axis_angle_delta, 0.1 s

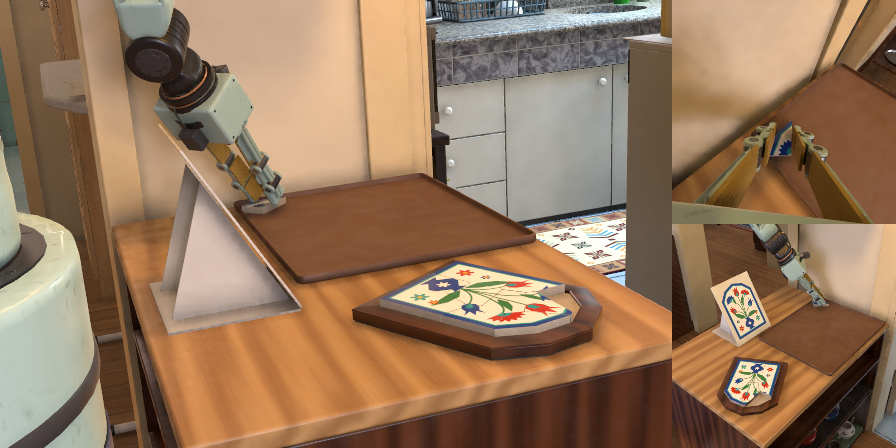R 446 1005 43, 46 39 -80, 64 -77 0, 32. Camera 151 -516 439, 26 92 -29, 95 -29 -7

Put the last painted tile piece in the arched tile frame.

position: 0.3 -0.8 1.6; rotation: 0.03 -0.02 -1.00 1.7; gripper: 1.7
